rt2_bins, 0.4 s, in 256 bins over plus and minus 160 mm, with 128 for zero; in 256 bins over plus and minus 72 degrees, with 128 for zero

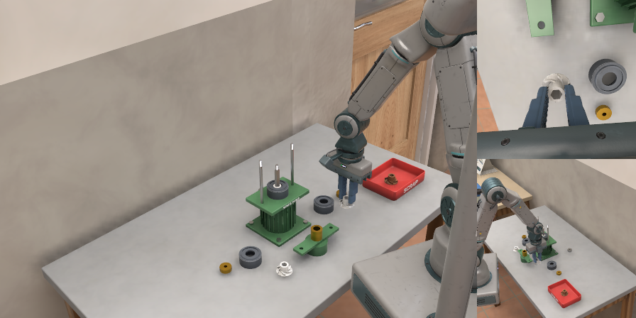R 402 98 871, 1 0 -100, 92 38 1, 21. Camera -646 733 1719, 82 -26 -51, -34 -94 -6

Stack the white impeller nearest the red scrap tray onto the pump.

0 135 149 196 128 128 128 255
